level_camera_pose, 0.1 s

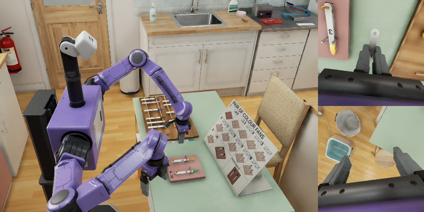R -8 858 739, 0 100 0, 66 0 75, 94. L 127 1032 1194, -1 100 1, -18 -1 98, 13. Base. Camera 1910, 1 56 83, 100 -1 0
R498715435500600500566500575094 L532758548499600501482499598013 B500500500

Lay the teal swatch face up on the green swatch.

L532758532500600500483500598000
